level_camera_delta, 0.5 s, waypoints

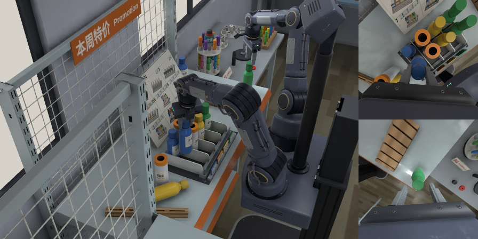R 342 1085 1797, 0 100 0, -26 0 97, 58. L 3 1051 1249, -7 98 18, 94 0 34, 33. Base. Camera 1278, -1 64 77, 100 2 0

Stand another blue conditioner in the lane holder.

R498544500500501500500 L496560500500500500467 B500500500
